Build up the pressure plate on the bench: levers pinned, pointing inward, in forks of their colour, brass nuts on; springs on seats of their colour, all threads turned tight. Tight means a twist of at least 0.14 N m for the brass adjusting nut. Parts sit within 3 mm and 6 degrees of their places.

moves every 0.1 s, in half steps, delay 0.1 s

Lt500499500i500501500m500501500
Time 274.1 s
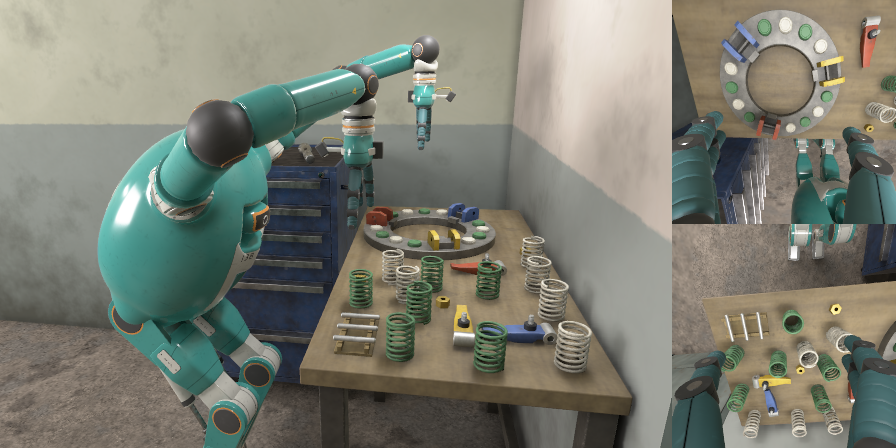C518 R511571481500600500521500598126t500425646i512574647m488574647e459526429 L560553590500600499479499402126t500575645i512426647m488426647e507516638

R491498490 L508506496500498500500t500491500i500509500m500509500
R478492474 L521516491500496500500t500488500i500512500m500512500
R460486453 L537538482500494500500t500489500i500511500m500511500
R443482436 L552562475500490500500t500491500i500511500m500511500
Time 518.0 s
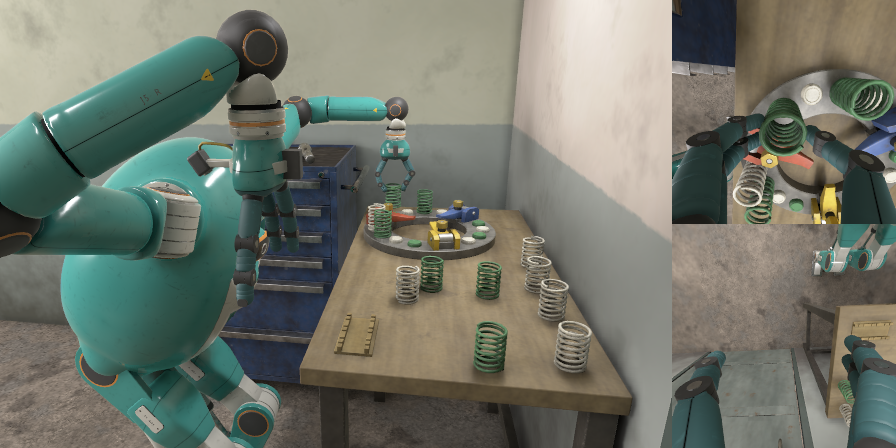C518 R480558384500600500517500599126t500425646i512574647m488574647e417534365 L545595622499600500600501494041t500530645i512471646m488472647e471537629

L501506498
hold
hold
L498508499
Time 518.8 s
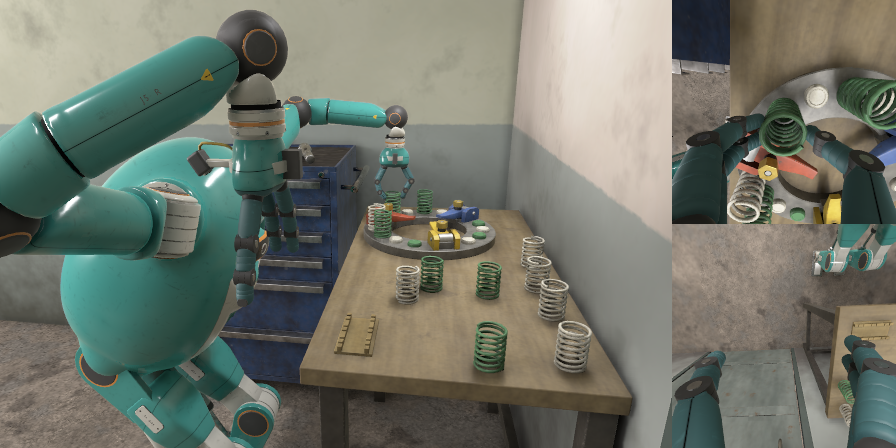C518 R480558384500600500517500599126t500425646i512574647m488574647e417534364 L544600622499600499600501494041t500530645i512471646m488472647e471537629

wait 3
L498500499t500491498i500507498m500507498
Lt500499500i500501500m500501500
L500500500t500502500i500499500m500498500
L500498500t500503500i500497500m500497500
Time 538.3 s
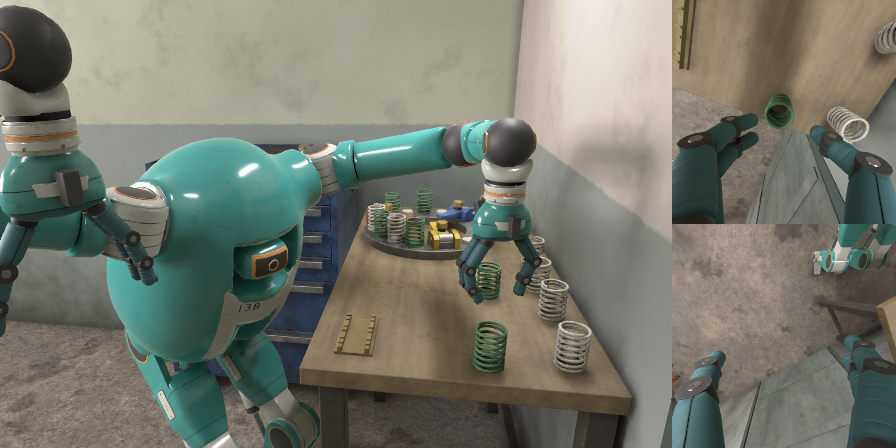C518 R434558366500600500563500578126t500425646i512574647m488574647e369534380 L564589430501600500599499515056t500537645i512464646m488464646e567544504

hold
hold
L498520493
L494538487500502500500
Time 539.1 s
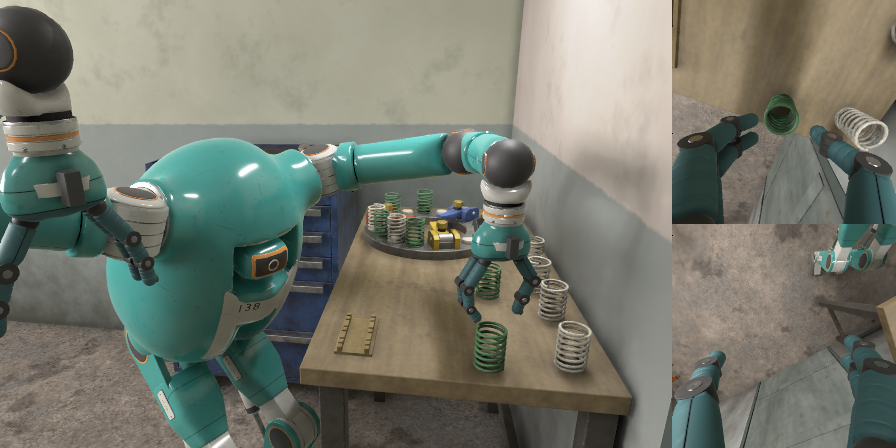C518 R434558366500600500563500578126t500425646i512574647m488574647e369534380 L564597428501600500599499514056t500537645i512464646m488464646e567548502

hold
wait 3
L499502502
hold
hold
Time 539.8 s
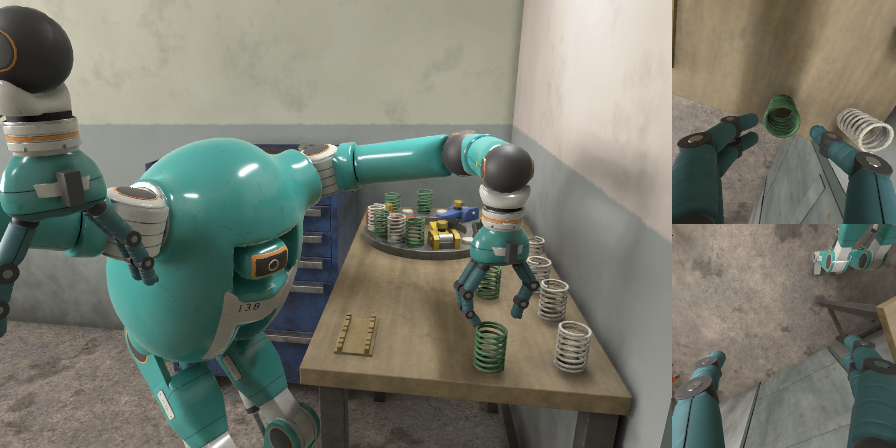C518 R434558366500600500563500578126t500425646i512574647m488574647e369534380 L563599428501600500599499514056t500537645i512464646m488464646e567548502

hold
L500512500499500502500t500497500i500502500m500502500
L498524499t500489498i500508499m500508499
L498532499t500495500i500504500m500504500
L498532499t500487498i500511499m500511499
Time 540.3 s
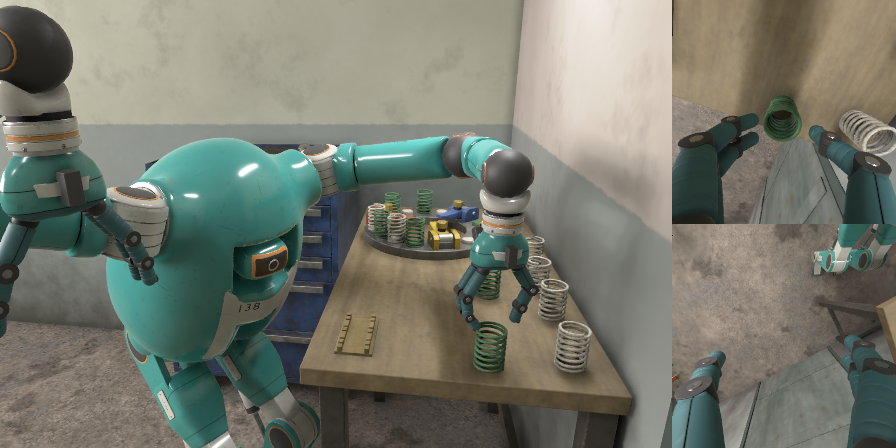C518 R434558366500600500563500578126t500425646i512574647m488574647e369534380 L563601428500600500599500514051t500534645i512466646m488466646e567550503

L498528499t500505501i500497501m500498501
L498520499t500505501i500496501m500497501
L500512500t500506501m500495501
Lm500497500
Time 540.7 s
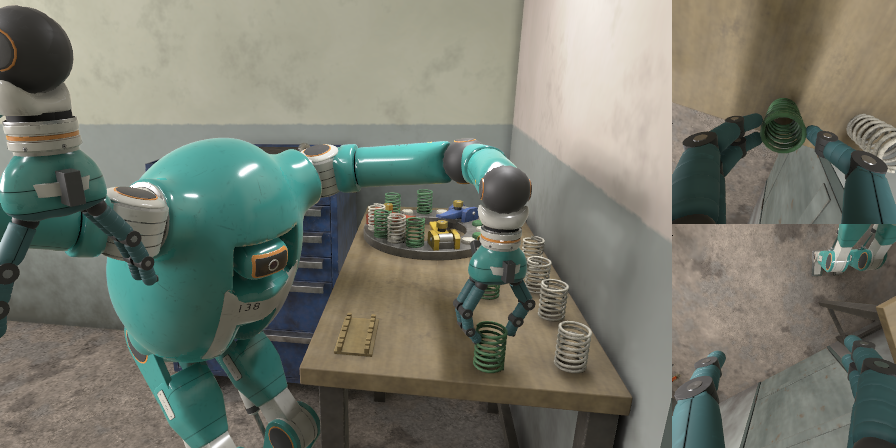C518 R434558366500600500563500578126t500425646i512574647m488574647e369534380 L563607428500600500599500514048t500533645i512468647m488468647e568552503

Lt500501500
Lt500499500i500500499
Lt500496500i500505500m500505500
Lt500495500
Lt500495500i500505500m500505500
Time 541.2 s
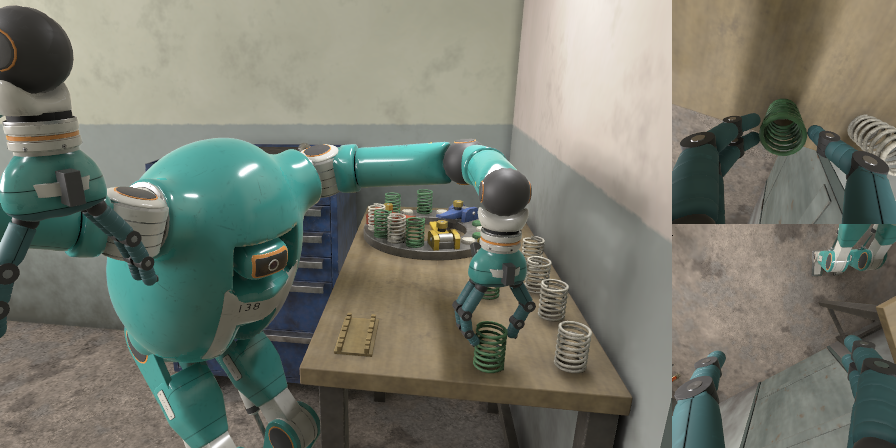C518 R434558366500600500563500578126t500425646i512574647m488574647e369534380 L563607428500600500599500514052t500535646i512466647m488466647e568553503

Lt500499500i500501500m500501500
Lt500490497i500507498m500507498
Lt500478493i500517495m500517495
L500496500t500469487i500525492m500524492
L501478503500498500500t500471489i500523493
L503456510500494500500i500523493m500523493
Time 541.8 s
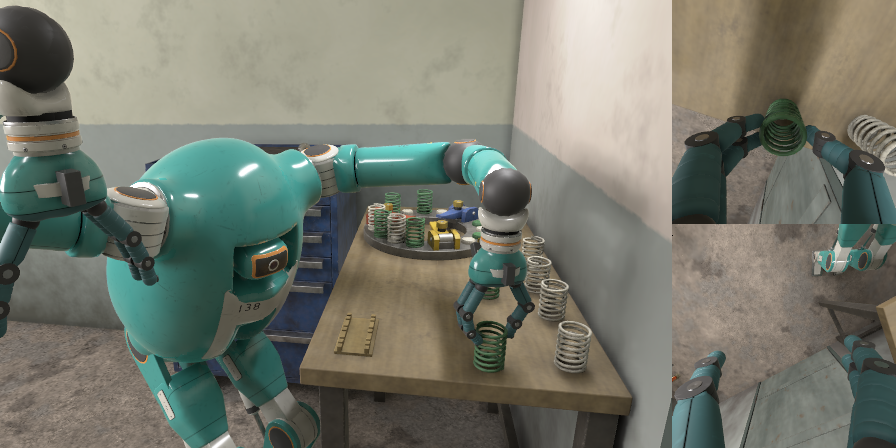C518 R434558366500600500563500578126t500425646i512574647m488574647e369534380 L563607428500600500599500514041t500529645i512471646m488471646e568553503

L507434533500488500500t500474491m500522494
L514420559500482500500i500522494
L523430586500478500500t500475491i500521494m500521494
L525450603500476500500m500520494
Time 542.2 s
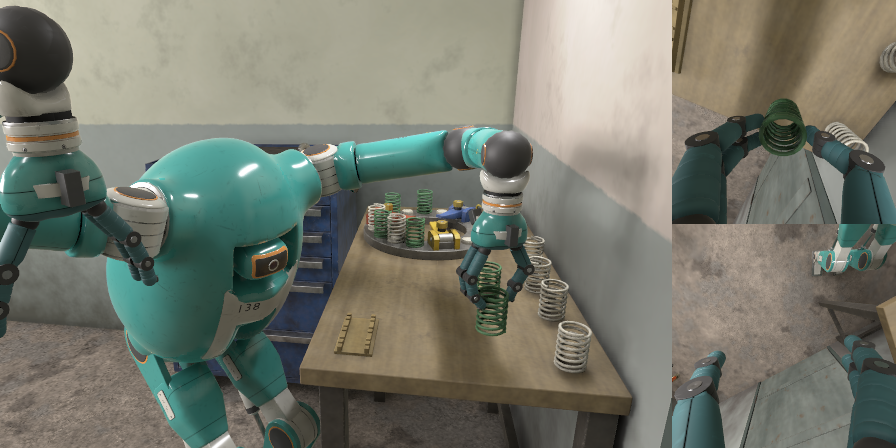C518 R434558366500600500563500578126t500425646i512574647m488574647e369534380 L565592437500600499597500524041t500529645i512471646m488471646e569547509

L528470613500476500500t500476492
L529482616500476500500i500520495
L528488618501474503500e491488616
L528488618502474501500t500477493m500519495e480486614
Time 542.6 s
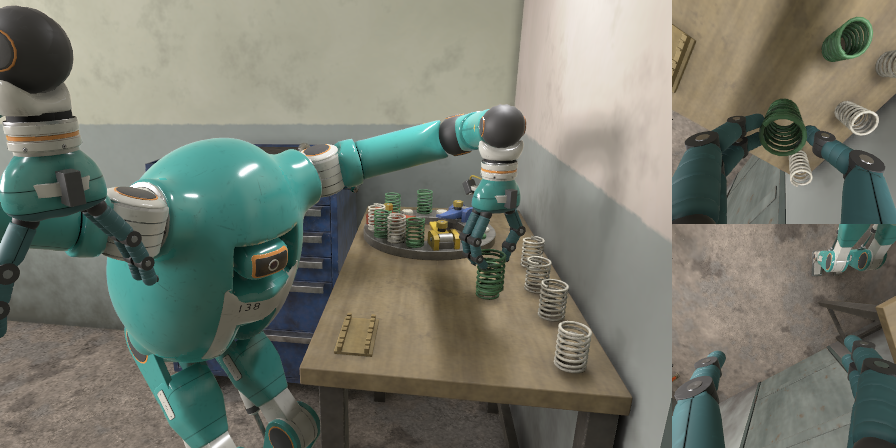C518 R434558366500600500563500578126t500425646i512574647m488574647e369534380 L571587462500600499591500542041t500529645i512471646m488471646e570543533

L530490618502474501500e471486611
L530490618502472501500
L529488616500472500500t500477493i500518495m500518495
L528490618500472500500t500478493m500517495
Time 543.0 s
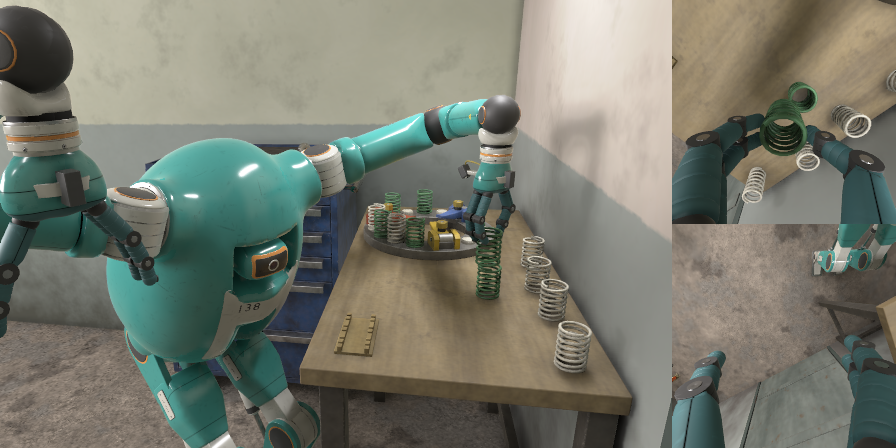C518 R434558366500600500563500578126t500425646i512574647m488574647e369534380 L578585488500600499580501559041t500530645i512471646m488472646e564540558

L528490618502472501500t500479494i500517496
L528490618502474501500m500516496
L531488616500474500500t500480494i500516496
L531488616500472500500
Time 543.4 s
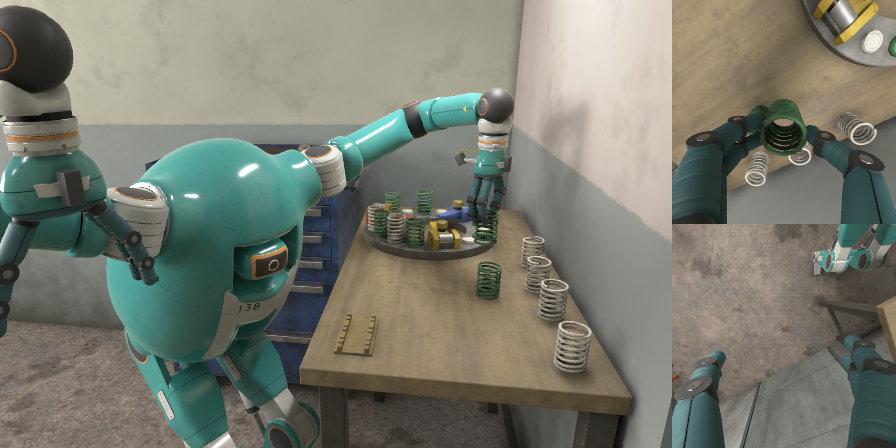C518 R434558366500600500563500578126t500425646i512574647m488574647e369534380 L583583511500600499568501573041t500530645i512471646m488472646e552539577

L528490618502472501500t500481494m500515496
L528490618502474501500i500515496
L528492618502476501500e451500539
L528498618501476498500e456502532
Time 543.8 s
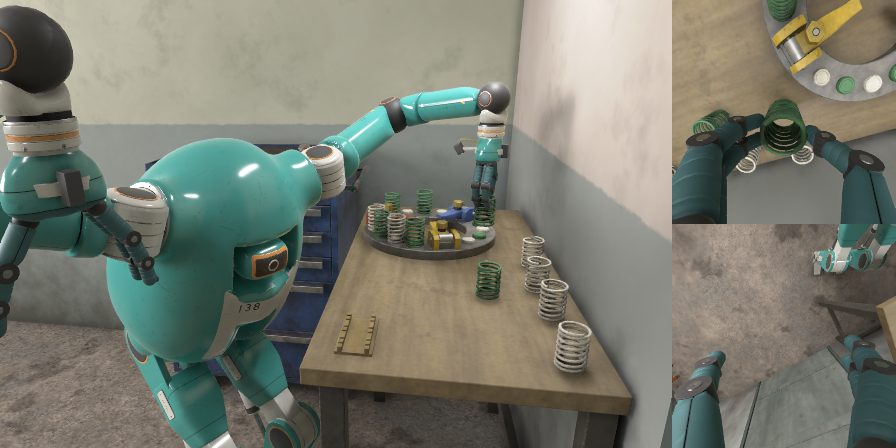C518 R434558366500600500563500578126t500425646i512574647m488574647e369534380 L590581539499600499550501587041t500530645i512471646m488472646e539537590

L530512614501476498500e460500528
L528528609502478501500e467498520
L521548587502480501500e475500514
L514562561503482499500
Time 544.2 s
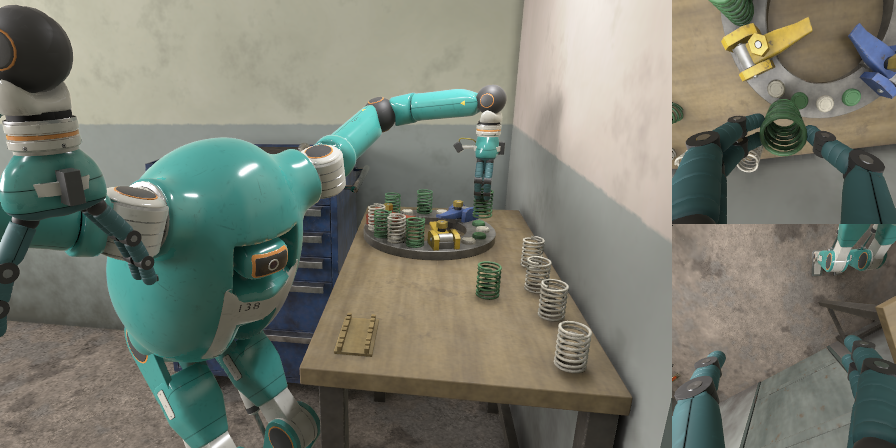C518 R434558366500600500563500578126t500425646i512574647m488574647e369534380 L596584561499600498536502593041t500530645i512471646m488472646e531537596

L508556531501488498500
L504542512500494500500
L499522502500496500500
hold
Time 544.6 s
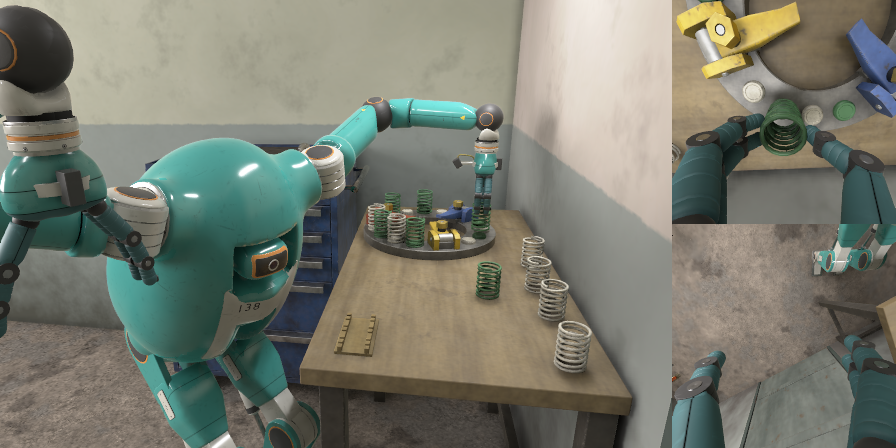C518 R434558366500600500563500578126t500425646i512574647m488574647e369534380 L598597570499600499527501596041t500530645i512471646m488472646e529537597

hold
hold
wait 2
L500504496
L498510493501502498500
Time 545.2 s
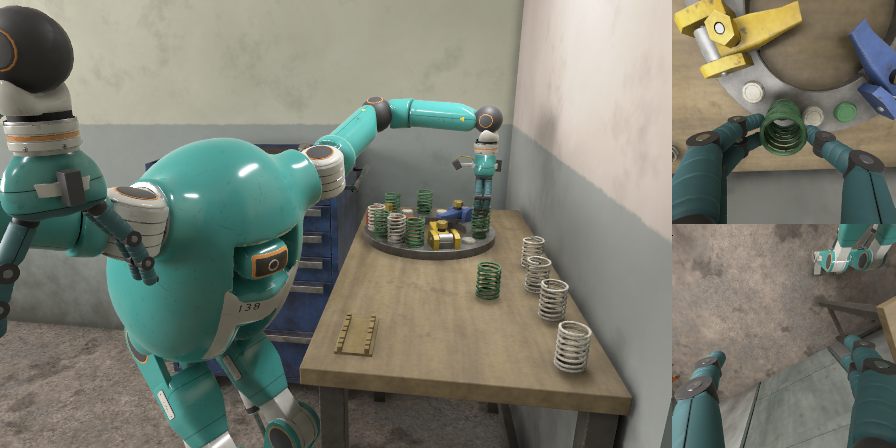C518 R434558366500600500563500578126t500425646i512574647m488574647e369534380 L598597570500600499526501597041t500530645i512471646m488472646e528537597

L500516496
L500516500
L500514500
L498510499
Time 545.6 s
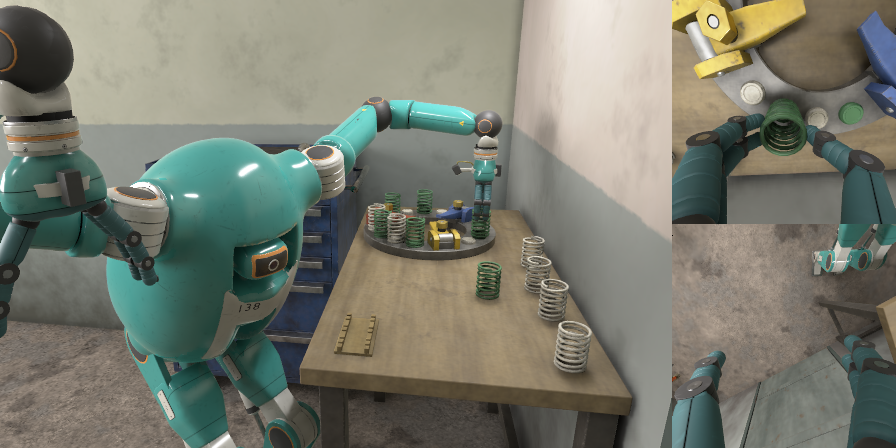C518 R434558366500600500563500578126t500425646i512574647m488574647e369534380 L598601569500600499527500596041t500530645i512471646m488472646e528537597

hold
L500500500
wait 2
L501502498t500486496i500512497m500511497
L501504498t500495499i500504499m500504499
L500502500t500501500i500499500m500499500
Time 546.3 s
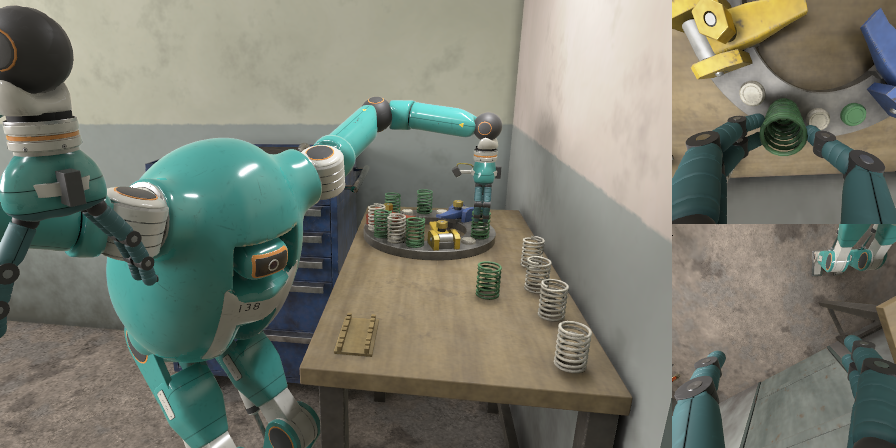C518 R434558366500600500563500578126t500425646i512574647m488574647e369534380 L598601569501600499527501596041t500530645i512471646m488472646e529537597

Lt500502500i500498500m500497500
L500498500t500503500i500497500m500496500
L500492500t500503500i500496500m500496500
L500478500t500505500i500494500m500494500
L500462496e502504501
L502442471500506500500i500497500e515508495
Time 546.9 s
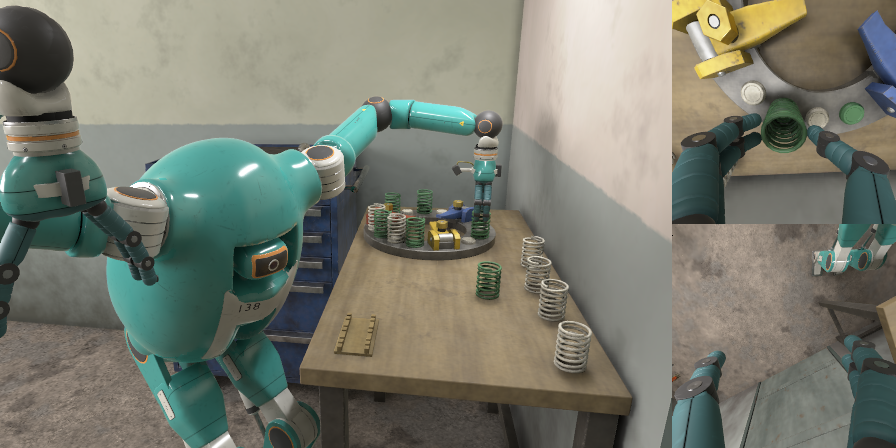C518 R434558366500600500563500578126t500425646i512574647m488574647e369534380 L598599569501600499527500596051t500535645i512467646m488467646e528537597

L505432440500514500500
L508452411502518501500
L508478388502520501500
L509498379500520500500
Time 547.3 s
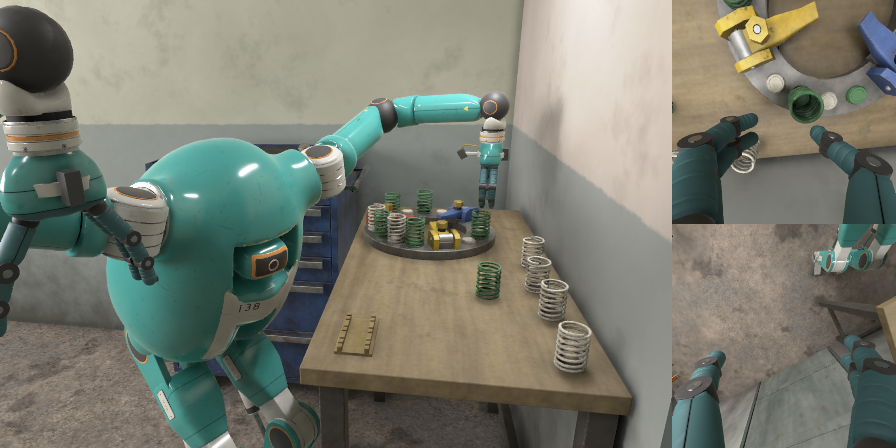C518 R434558366500600500563500578126t500425646i512574647m488574647e369534380 L599587557501600500535500594057t500538645i512464646m488464646e534538594

L509508379500522500500
L509514379500524500500
L510516378500524500500
L510514378497524501500
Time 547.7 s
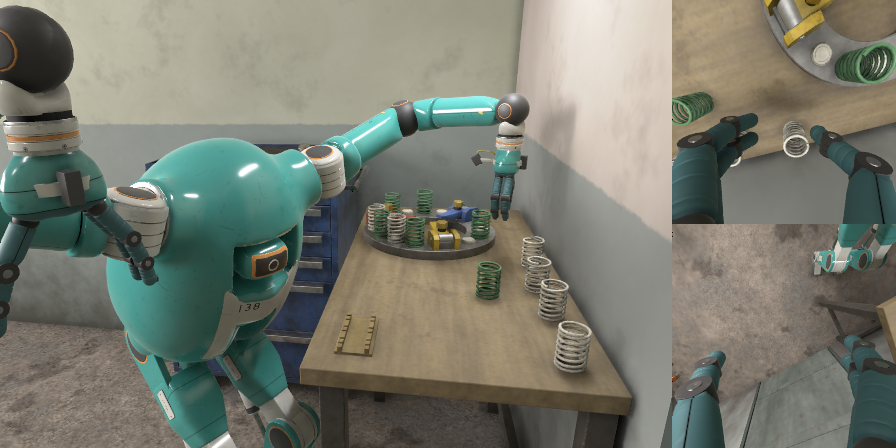C518 R434558366500600500563500578126t500425646i512574647m488574647e369534380 L601588531501600500550499586057t500538645i512464646m488464646e548539583

L509514379497524501500
L509514379500522500500e553508415
L509516379501522498500e549510409
L509516379499522497500e542510407
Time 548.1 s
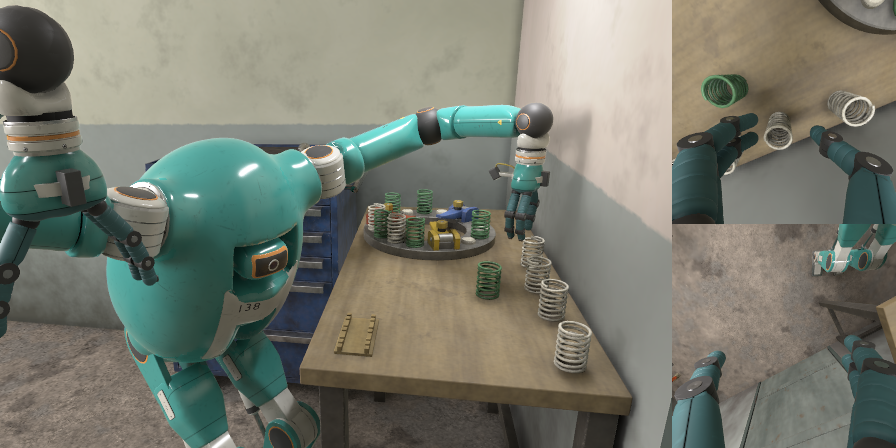C518 R434558366500600500563500578126t500425646i512574647m488574647e369534380 L603591504500600500565500576057t500538645i512464646m488464646e561542565

L509520384500520500500e537518401
L509518392500518500500e527514405
L507520407498516499500e518512419
L506518434498510499500e512514440
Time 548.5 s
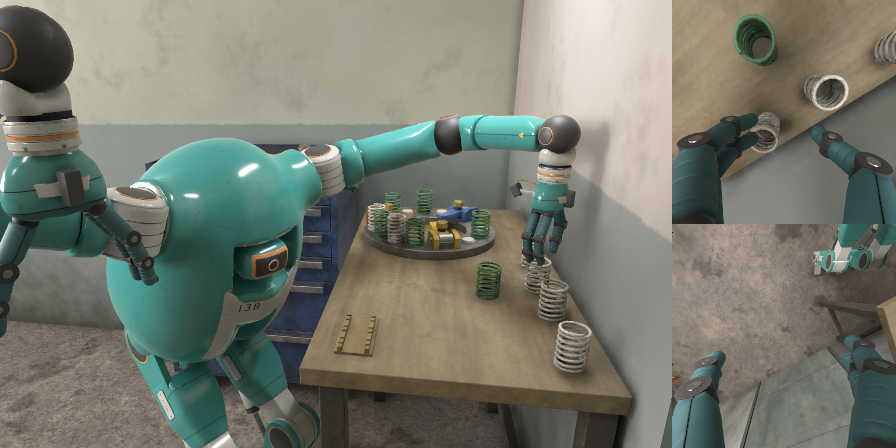C518 R434558366500600500563500578126t500425646i512574647m488574647e369534380 L605595479500600501576500566057t500538645i512464646m488464646e569545544

L502516460500506500500e505510463
L500512483
L500506496
hold
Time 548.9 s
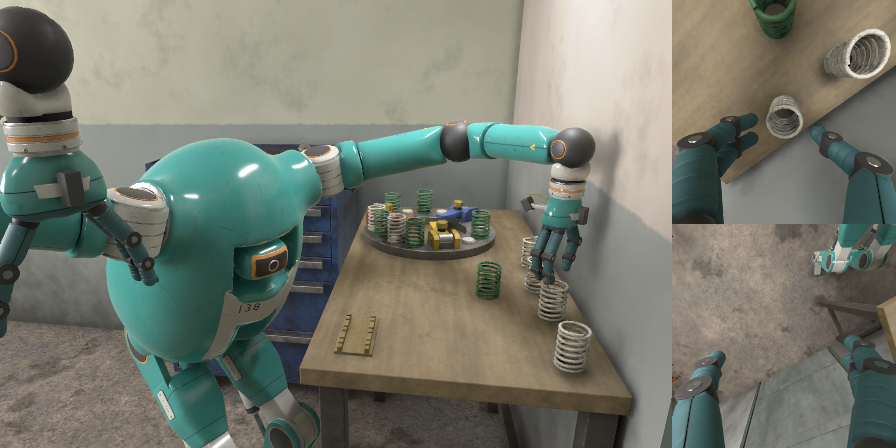C518 R434558366500600500563500578126t500425646i512574647m488574647e369534379 L605599469500600501579500561057t500538645i512464646m488464646e571547534

hold
L504512501498500499500t500497500i500502500m500502500
L504526501t500493500i500505500m500505500
L504534501t500498500i500502500m500502500
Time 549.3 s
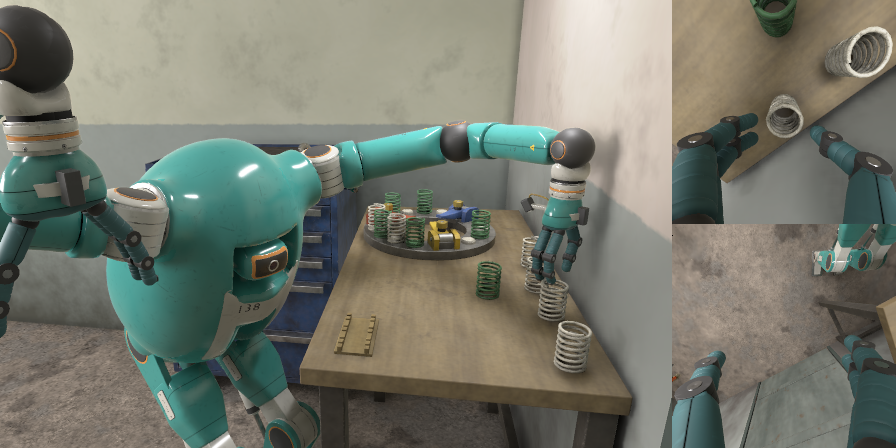C518 R434558366500600500563500578126t500425646i512574647m488574647e369534379 L606599469500600500579500561056t500537645i512464646m488464646e571547535

L502534501t500491498i500507499m500507499
L500528500t500502500i500499500m500499500
L498520499
L500510500m500497501
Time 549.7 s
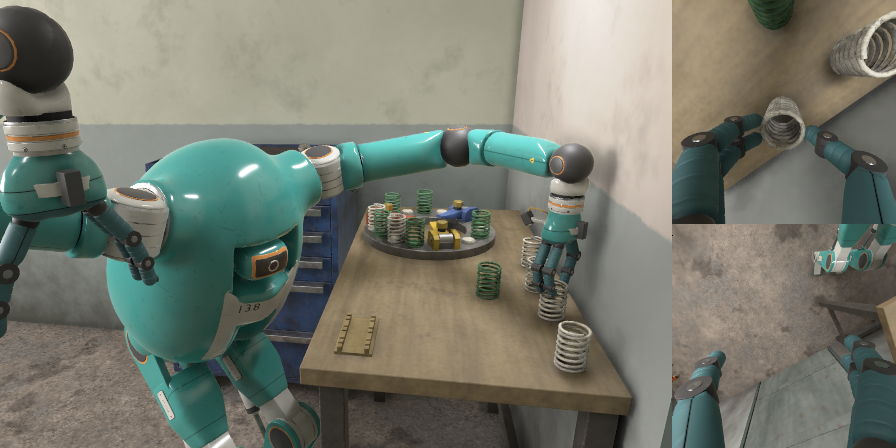C518 R434558366500600500563500578126t500425646i512574647m488574647e369534379 L606606469500600500579500561046t500531644i512468646m488469646e572550535

hold
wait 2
Lt500495500i500505500m500505500
hold
Lm500505500
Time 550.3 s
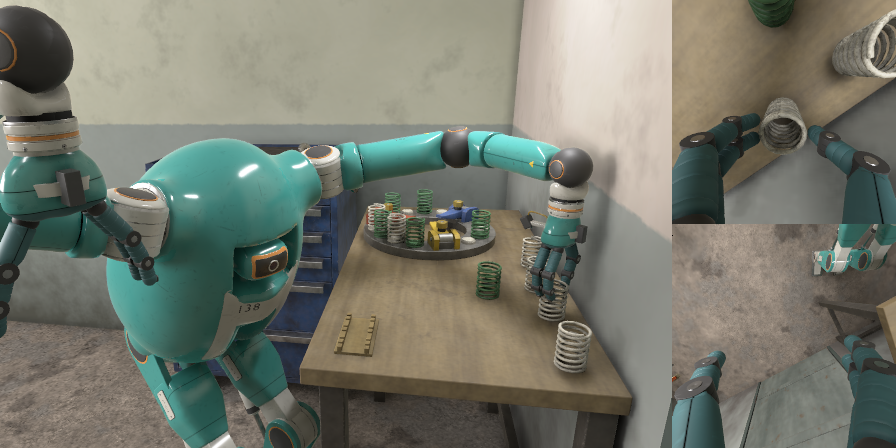C518 R434558366500600500563500578126t500425646i512574647m488574647e369534379 L606607469500600500579500561051t500534645i512467646m488466647e572550535

Li500502500m500502500
Lt500485496i500511497m500511497
Lt500472490i500521494m500521494
Lt500467486i500526491m500525491
Lt500471488i500524493m500522493
L499488502500504500500t500472489i500525493m500523493
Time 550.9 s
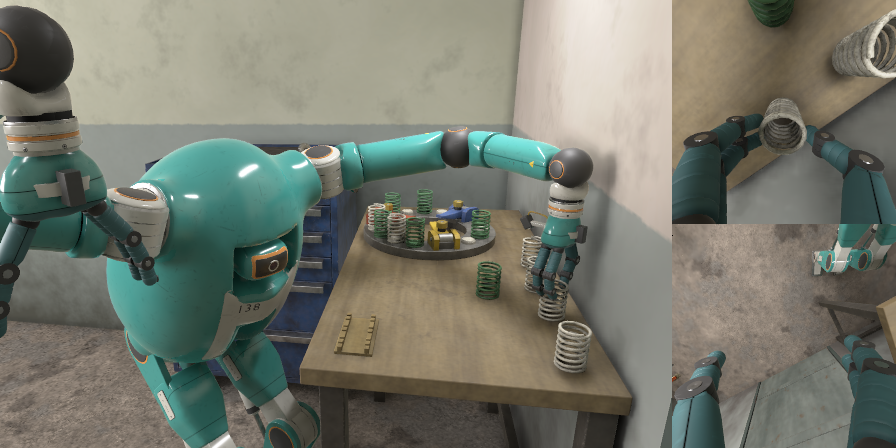C518 R434558366500600500563500578126t500425646i512574647m488574647e369534379 L606607469500600500579500561041t500528645i512470646m488471646e572550535

L499466504500508500500t500474491i500523494m500522494
L496438516500516500500t500475491i500522494m500521494
L490416537500528500500t500476492m500520494
L485412563500536500500t500477493i500521495m500519495
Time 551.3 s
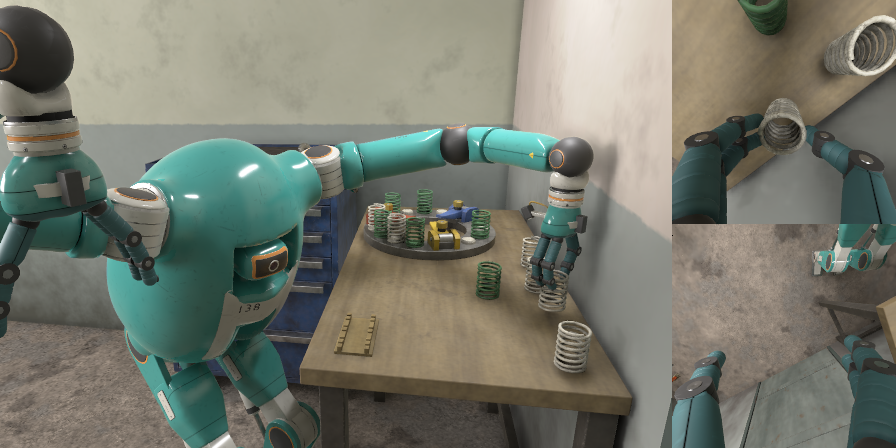C518 R434558366500600500563500578126t500425646i512574647m488574647e369534379 L606601471500600500583500556040t500528644i512470646m488471646e571548537

L481426591500540500500t500478493i500520495m500518495
L478448609500542500500
L477470617502544501500t500479493i500518495m500517496
L476482619501546503500m500516496
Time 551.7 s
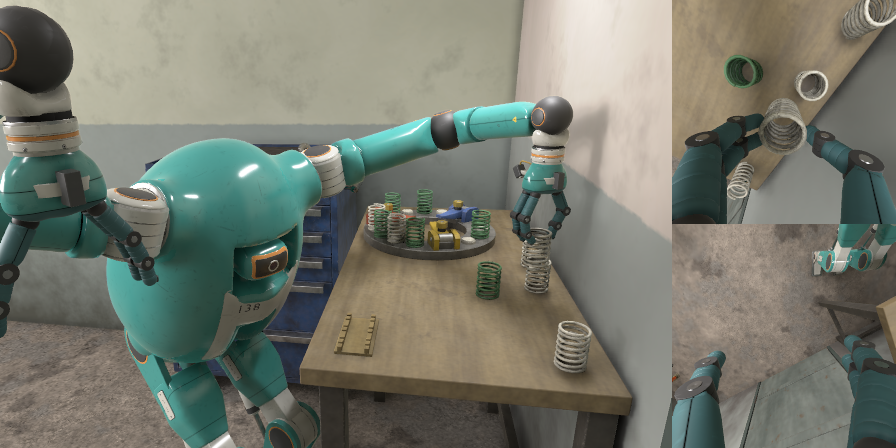C518 R434558366500600500563500578126t500425646i512574647m488574647e369534379 L602585489501600499596499529041t500529645i512470646m488472646e566542553

L476486621501548503500t500480494i500517496
L475488623502548501500m500515496
L475490623502546501500
L474492621501546503500t500481494
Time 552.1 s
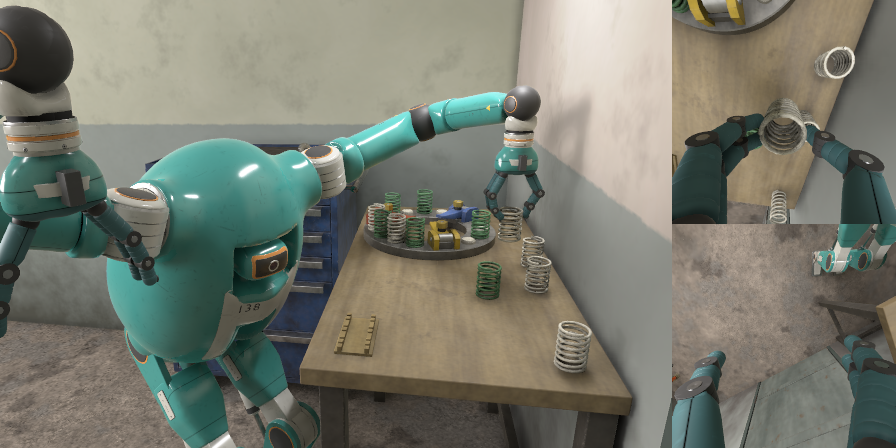C518 R434558366500600500563500578126t500425646i512574647m488574647e369534379 L597582515501600500600499495041t500529645i512470646m488472646e555540575

L476492621499546502500i500516496
L476502621500544500500e420494566
L476514619502542501500m500514497e420502560
L479536601502538501500e432504545
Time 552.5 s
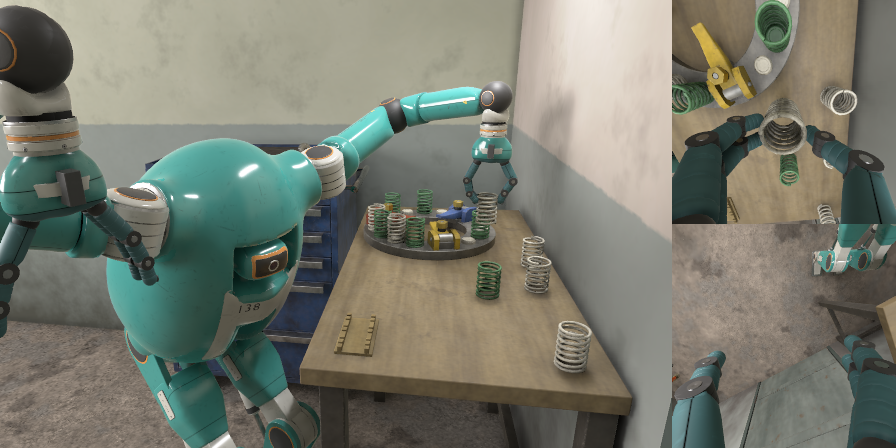C518 R434558366500600500563500578126t500425646i512574647m488574647e369534379 L591581542500600499592499462041t500529645i512470646m488472646e537537592

L486560572502532501500e450504530
L492564540502522501500
L497552514
L499534502t500482495m500514496
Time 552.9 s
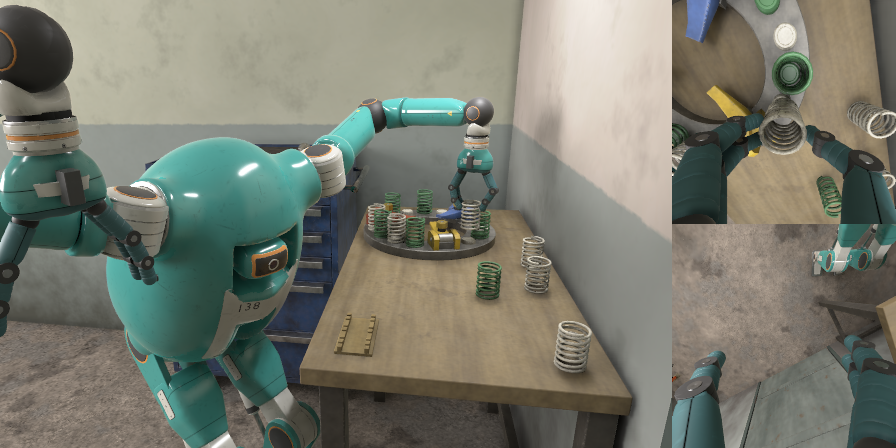C518 R434558366500600500563500578126t500425646i512574647m488574647e369534380 L588593558500600500581500442041t500529645i512470646m488471647e525538599

hold
hold
hold
hold
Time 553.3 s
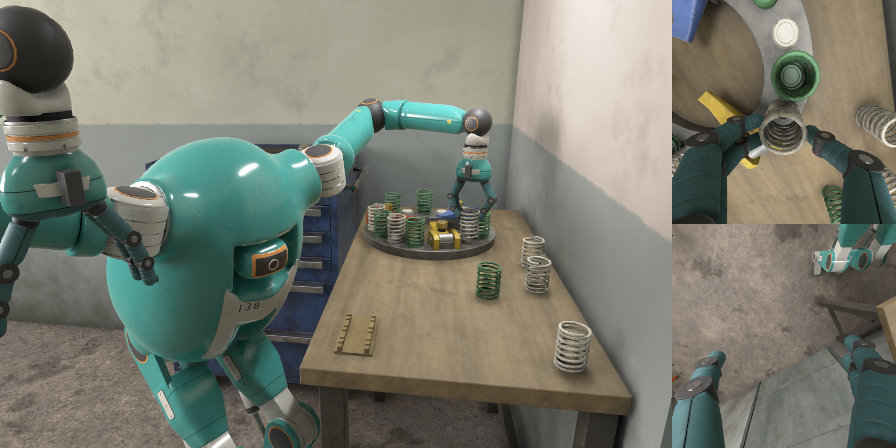C518 R434558366500600500563500578126t500425646i512574647m488574647e369534380 L588597558500600500581500441041t500529645i512470646m488472646e525538599

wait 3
L500508500
L499518502497500501500t500483495i500515496m500513497
L499520502
L499516502
